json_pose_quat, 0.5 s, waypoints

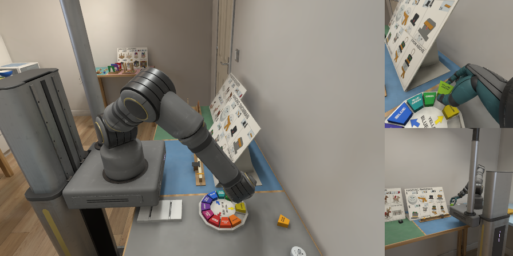R 445 -30 858, -23 46 -86, 89 47 1, 16, tips 14 19 104, 13 57 105, 5 38 53. Base. Camera 281 -559 1386, 1 88 -47, 100 -3 -2
{"arm": {"position": [0.445, -0.030, 0.858], "rotation": [0.225, -0.497, -0.826, -0.144], "gripper": 0.016, "thumb": [0.014, 0.019, 0.104], "index": [0.013, 0.057, 0.105], "middle": [0.005, 0.038, 0.053]}, "base": [0.000, 0.000, 0.000]}

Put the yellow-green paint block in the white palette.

{"arm": {"position": [0.444, -0.029, 0.829], "rotation": [0.229, -0.499, -0.825, -0.138], "gripper": 0.001, "thumb": [0.014, 0.032, 0.101], "index": [0.015, 0.044, 0.102]}}
